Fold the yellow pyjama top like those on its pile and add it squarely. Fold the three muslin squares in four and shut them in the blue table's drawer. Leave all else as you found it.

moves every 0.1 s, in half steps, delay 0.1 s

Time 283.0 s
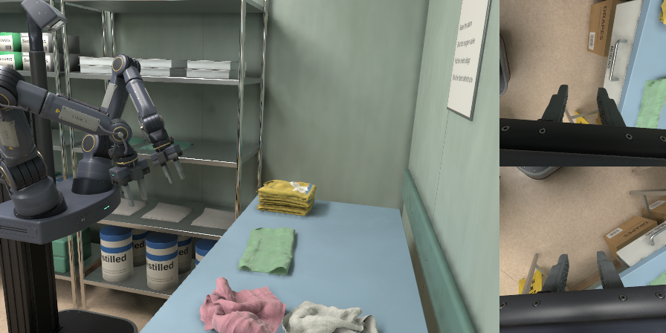C514 R416609559518598512564479574038e341521523 L434611633541590488587457475040e374508687

hold
hold
hold
hold
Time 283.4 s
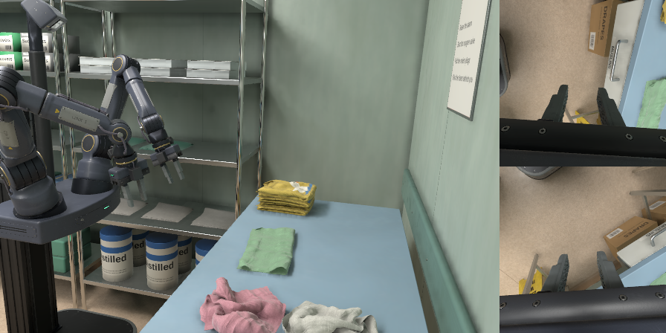C514 R416609559518598512564479574038e340521523 L435612633541591488587458475040e373508687

L510506496
L529516490500500497497
L547526483499500496500
L559532481497500494500
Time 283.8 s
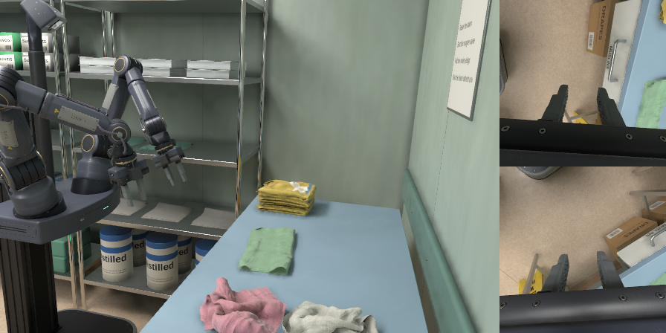C514 R416609559518598512564479574038e340521523 L439614632542590488587457475040e376509685

L563538480497500494500
L560540480499500493495
L557540480499500493500
L557544480497500494500
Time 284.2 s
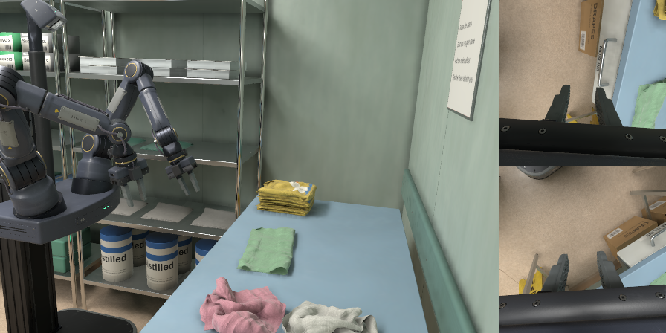C514 R416609559518598512564479574038e339521523 L453623627545588488585453476035e389513677

L554546482497498494500
L553546484497498494497
L552546482499500493500
L550548484499500493500e535536440
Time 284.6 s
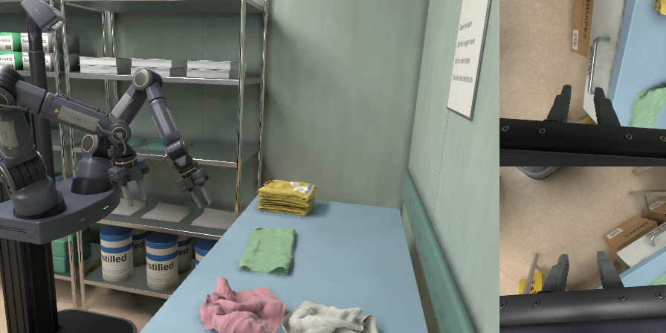C514 R416609559518598512564479574038e339521523 L465633623549586487583450477032e400520667

L547548483497500494500
L546550485497500494500
L544554486
L543554488500500497497
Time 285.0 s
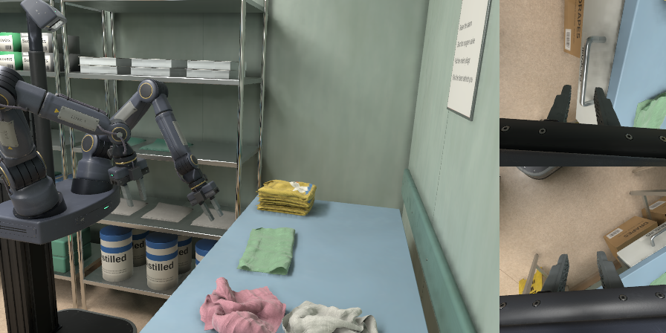C514 R416609559518598512564479574038e339521523 L476645620552584486581446477032e408529655

L540556490
L536558489
L530548491
L519534494
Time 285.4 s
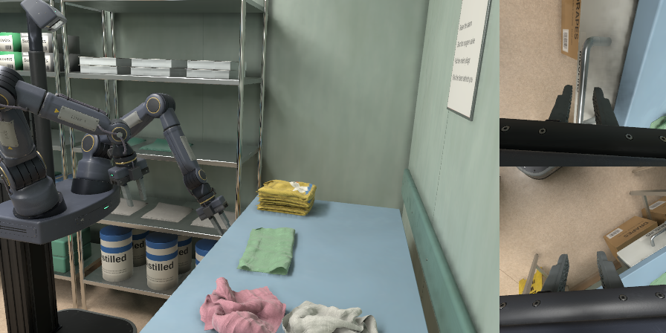C514 R416609559518598512564479574038e339521523 L484658617552584486581446477029e416541648

L509516498
hold
hold
hold
L499500501500500500472
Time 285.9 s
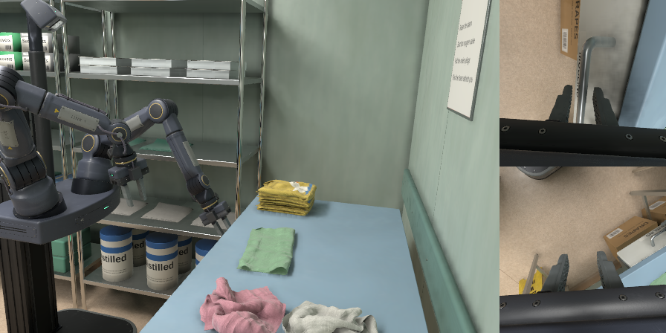C514 R416609559518598512564479574038e339521523 L487661616553584486581446477029e418546647

hold
hold
hold
hold
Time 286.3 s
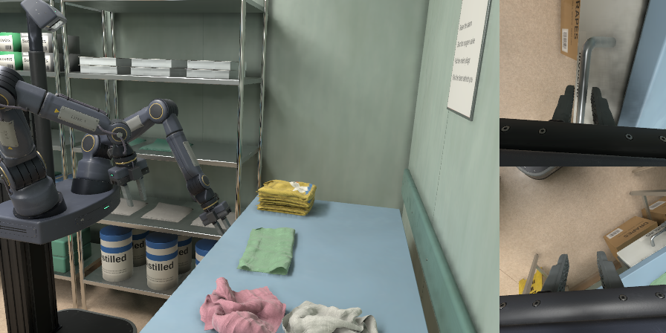C514 R416609559518598512564479574038e339521523 L487661616552584486581446477016e418547647

hold
hold
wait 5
L491498502
L483498505
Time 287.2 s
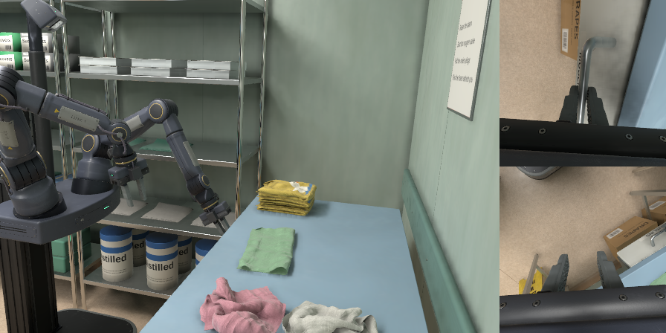C514 R416609559518598512564479574038e339521523 L487661616553584486581446478012e418546647

L468498510
L454498515
L448498518
L450498516
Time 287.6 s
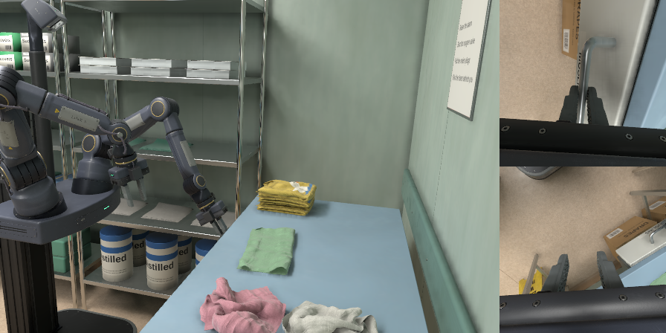C514 R416609559518598512564479574038e339520524 L482661618553584486581445478012e419545652

L450498516
L450498516
L451498518
L451498518
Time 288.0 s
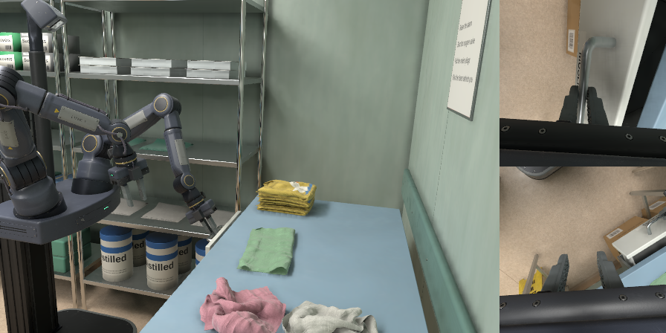C514 R416609559518598512564479574038e339520523 L471661621553584486581445478012e420543662

L451498518
L453498517
L451498518
L451500518
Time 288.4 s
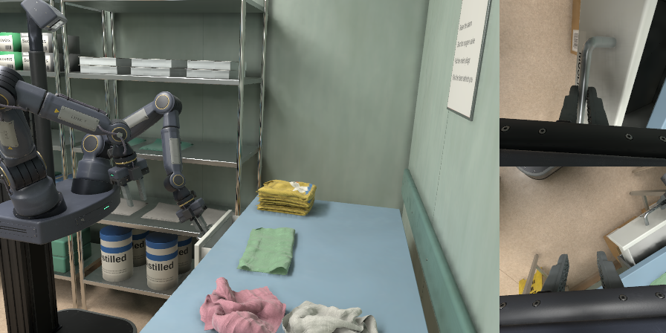C514 R416609559518598512564479574038e339521523 L462661623553584486581445478012e419542666

L451500518
L450500519
L450500519
L453500519
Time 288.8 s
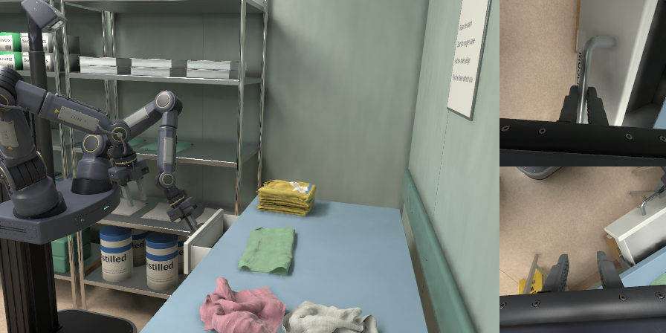C514 R416609559518598512564479574038e339521523 L453661626553583485581445478012e419542669

L458500517
L465500516
L477500513
L487500509
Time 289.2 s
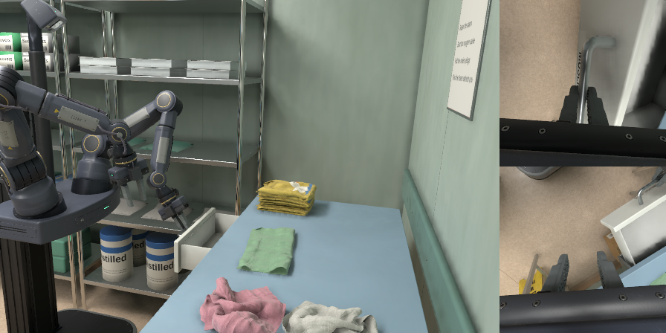C514 R416609559518598512564479574038e339521523 L445661628553583485581445478012e419542671

hold
hold
L494500508
L490500510
L485500511
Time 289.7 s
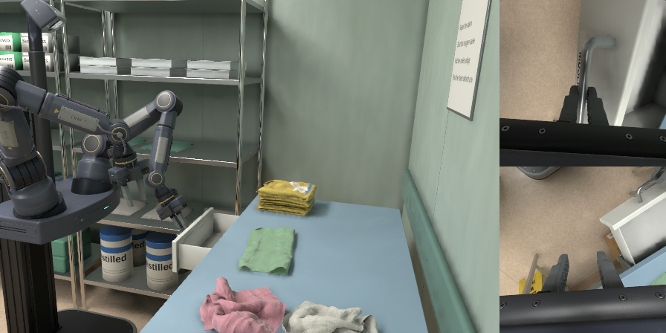C514 R416609559518598512564479574038e339521523 L443661628553583485581445478012e419542672

L483500511
L483500511
L485500511
L485500511
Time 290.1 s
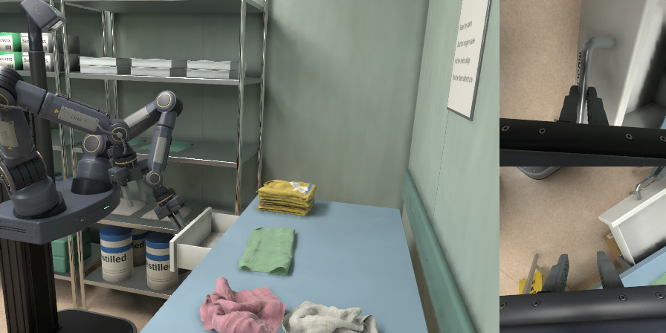C514 R416609559518598512564479574038e339521523 L441661629553584485581445478012e420543672

L483500511
L483500511
L485500511
L485500511
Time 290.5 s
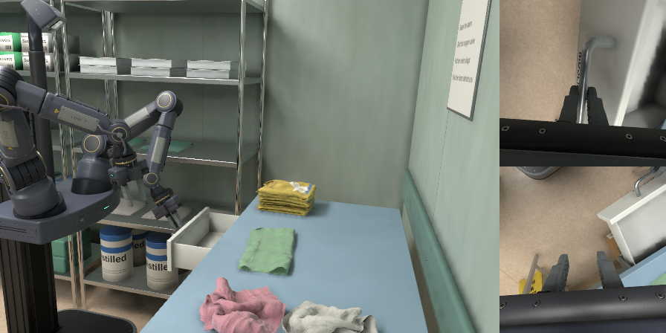C514 R416609559518598512564479574038e339521523 L439661629553583485581445478012e420543672

L485500511
L483500511
L483500511
L484500509
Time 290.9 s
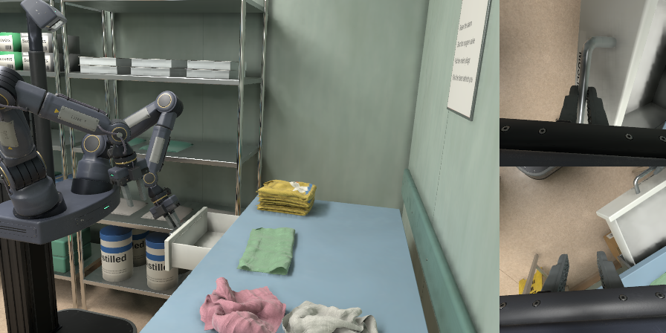C514 R416609559518598512564479574038e339521523 L436661630553583485581445478012e420543672

L485500511
L485500511
L483500511
L483500511
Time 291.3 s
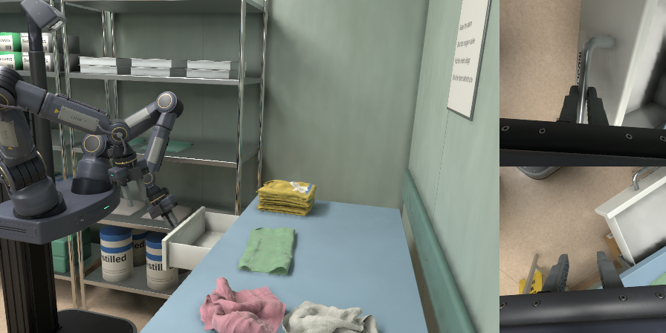C514 R416609559518598512564479574038e339521523 L434661631553583485581445478012e420543672

L483500511
L485500511
L485500511
L485500511
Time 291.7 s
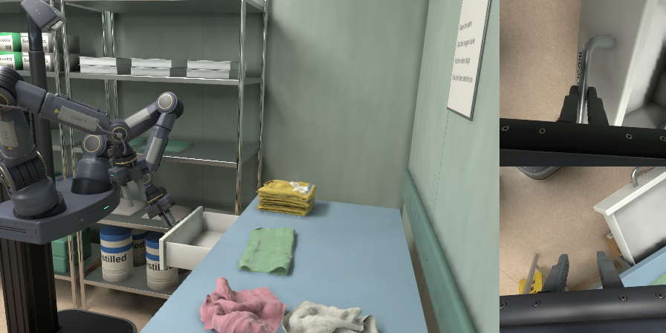C514 R416609559518598512564479574038e339521523 L431661631553583485581445478012e420544673

L483500511
L483500511
L483500511
L485500511
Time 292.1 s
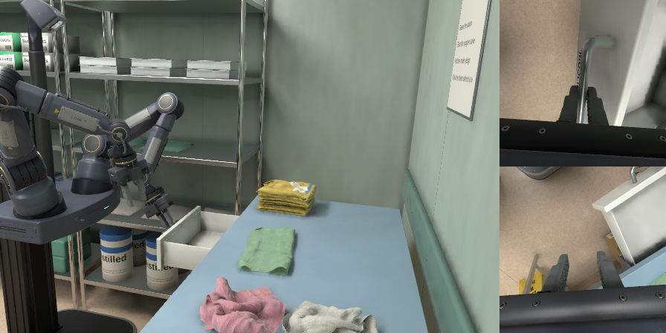C514 R416609559518598512564479574038e339521523 L429661632553583485581445478012e421545672

L485500511
L483500511
L483500511
L485500511
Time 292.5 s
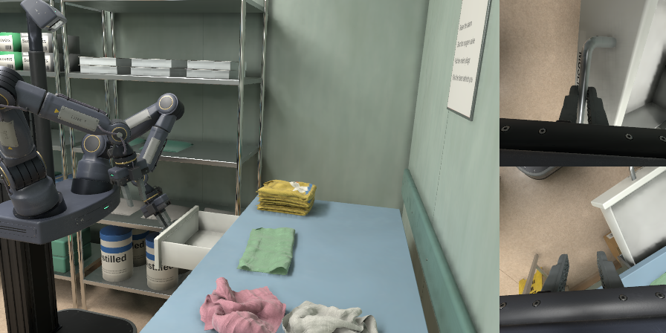C514 R416609559518598512564479574038e339521523 L427661633553583485581445479012e421545672

L485500511
L483500511
L483498511
L483498511
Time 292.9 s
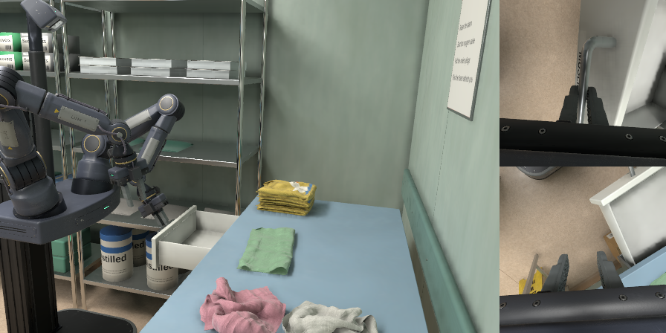C514 R416609559518598512564479574038e339521523 L424661633553583485581445479012e422546672

L483498511
L483498511
L485498511
L485498511
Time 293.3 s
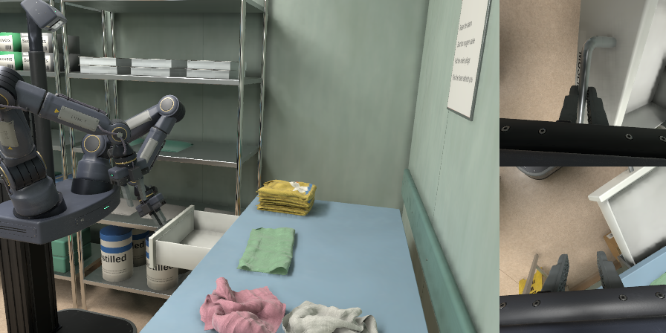C514 R416609559518598512564479574038e339521523 L422661634553583485581445479012e422547672

L485498511
L483498511
L483498511
L483498511
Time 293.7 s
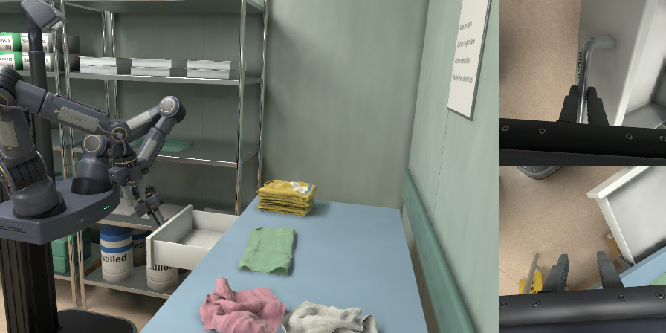C514 R416609559518598512564479574038e339521523 L419661635553583485581445479012e423548671

L485498511
L485498511
L483498511
L483498511
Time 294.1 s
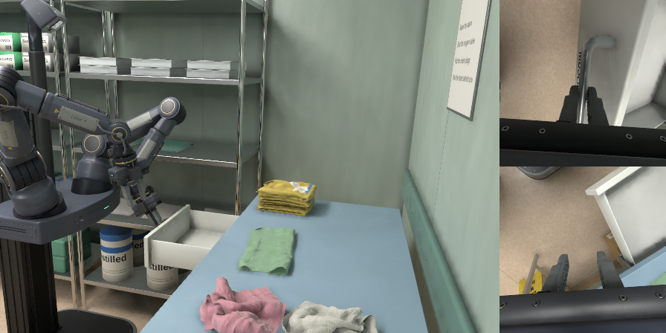C514 R416609559518598512564479574038e339521523 L417661635553583485581445479012e423549671

L499498501500500500500
hold
hold
hold
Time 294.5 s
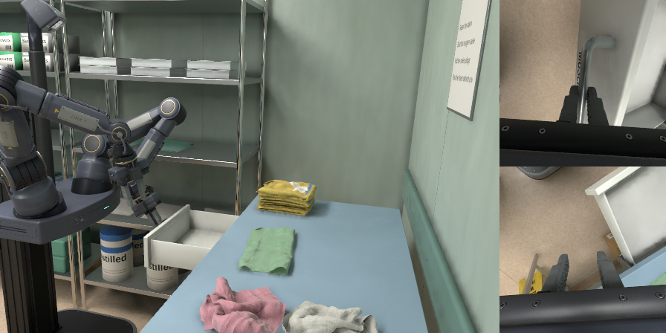C514 R416609559518598512564479574038e339521523 L417661635553583485581445479012e423549671

hold
L497498503500500500518
hold
hold
hold
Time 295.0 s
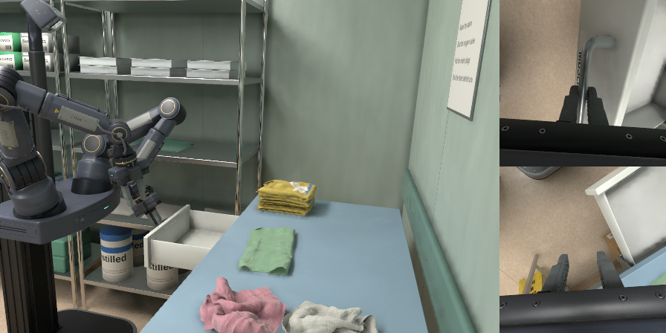C514 R416609559518598512564479574038e339521523 L417661635553583485581445479012e423549671

hold
L500500500
hold
hold
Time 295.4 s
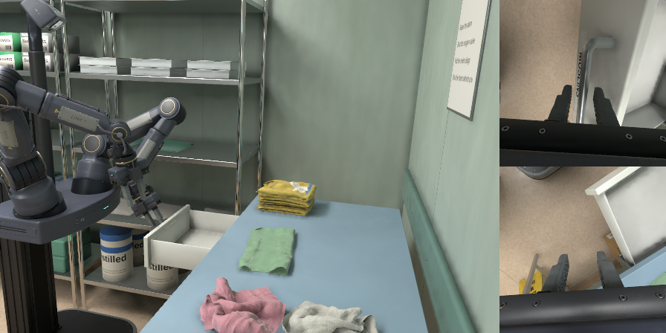C514 R416609559518598512564479574038e339521523 L417661635553583485581445479030e423549671

L497498500
R504498499499498501500 L490486504
R513498496497494503500 L483468508
R524500494496490504500 L479454506503504500500
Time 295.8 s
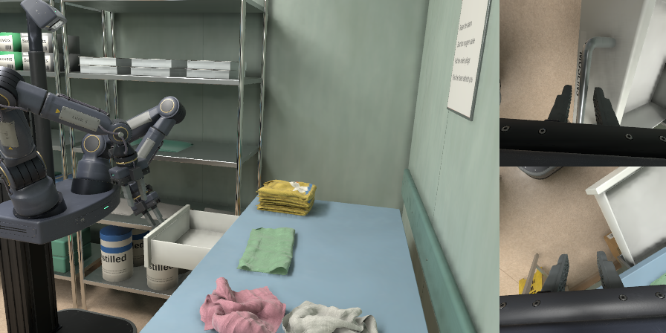C514 R417609559517598512563480575038e340521523 L416659636553583485581445479030e423548671

R533500494495488507500 L479448501504508502503
R540504493495486507500 L485448495510516505500
R543510493497484506500 L493452490515524505500
R545514496498484507500 L499458484518528505500
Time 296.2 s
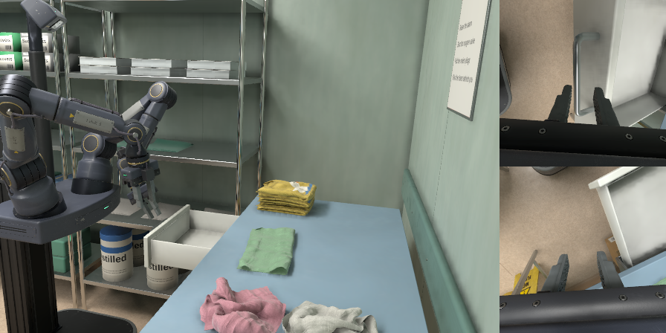C514 R425610557511599510556485581038e349526521 L412649635550585485579448468032e413534672

R547518498498486507500 L504462480518530505500
R547522500497486506500 L507464478517528506500
R545524502497486506500 L509466475517528506500
R542524504497486506500 L511472474517528506500
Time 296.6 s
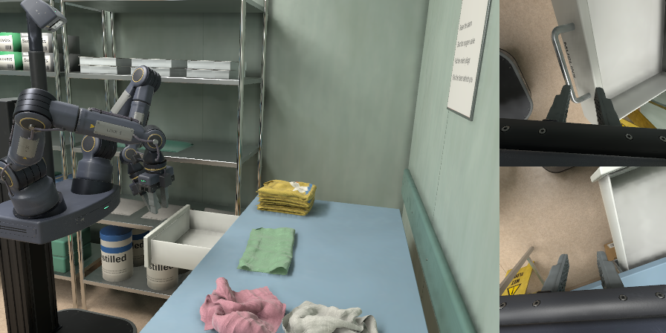C514 R435615557505599510547489587038e362534521 L414640631543589487572457446033e397519672

R539524507497486506500 L511476474518530505503
R534522510497486506500 L511480471517530503500
R528518512498486504500 L510482469515530505504
R525516515498488504500 L510486466514530506500
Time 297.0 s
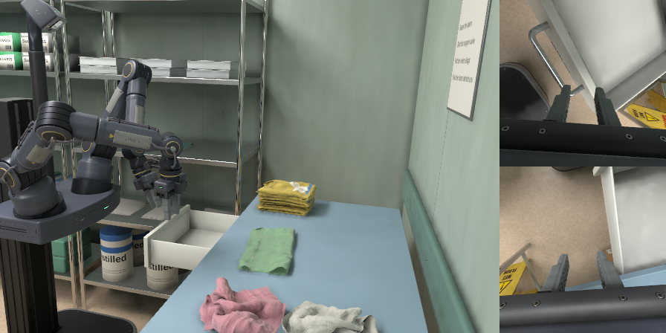C514 R445620559498600508537493593038e375543525 L417635623536593489557469424037e389513669

R522514515498492504500 L509488462513532505500
R523514516498492504500 L510490455513534505500
R522514518500492506500 L512490451513534505500
R522514518500492506500 L512490448513532505500
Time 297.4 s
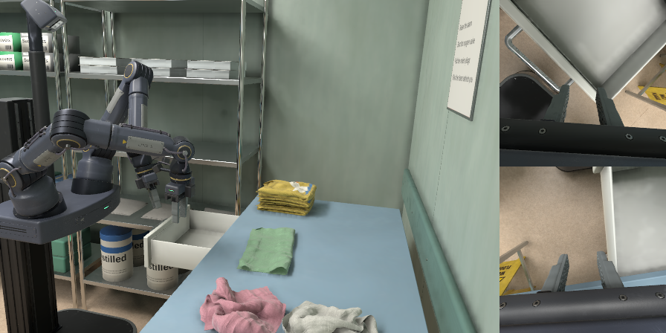C514 R449623562494600507531495595038e381547528 L419633615531595490541477412037e391514668

R521512516498492504500 L513490444513532505500
R519512518498492504500 L514492438511532503500
R518512519498492504500 L515494437510532505503
R518512519498492507500 L517492433511532506500
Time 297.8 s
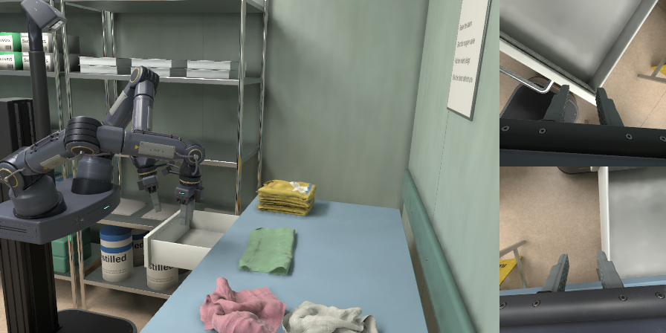C514 R454626566490599506526497597038e387552534 L423631602525596492519487403037e398519663

R518510519498492507500 L517492430513532505500
R516510520498492504500 L517496424511532503500
R515508519498492504500 L517496424510532505500
R512508519498494504500 L515496434508528503500
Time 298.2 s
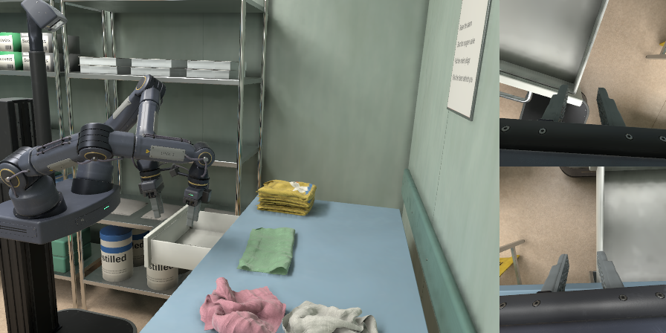C514 R458629570485599504520499598038e393557540 L427630586519598495496496400040e405527655

R508506514500496503500 L513498452507520502500
R502500509 L507498472
R500498503500498500500 L502500490500504500500
L497500500
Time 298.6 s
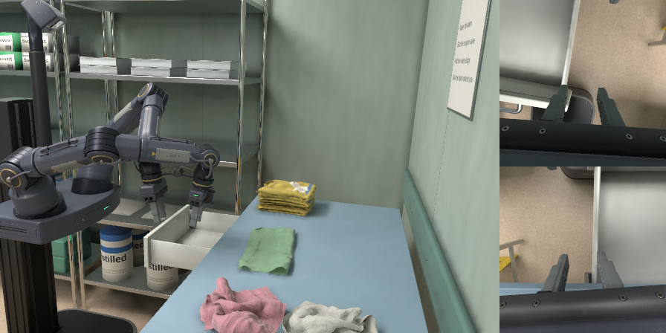C514 R460630572483598503517500598038e396560545 L430630577517599497484500401040e409534647

hold
hold
R497492500e501500499 L499490501e497490497
R497476500e501484499 L499474501e497476497
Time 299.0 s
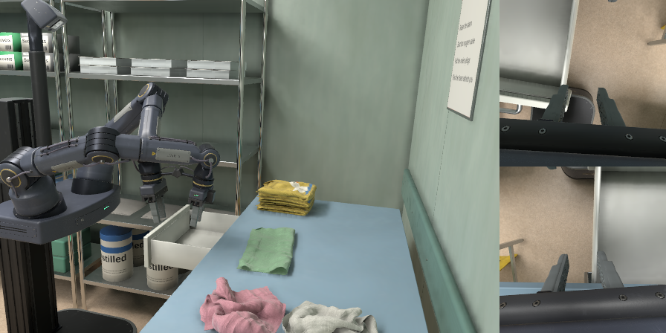C514 R460630572483598503517500599038e396561545 L430630577517599497483500401040e409534647

R499460501e501468501 L499460501e500464500
R499450501e501460504 L499452501e503460500
R499454501e503460503 L499456501e501462499
R499464501e503464503 L499464501e503464497
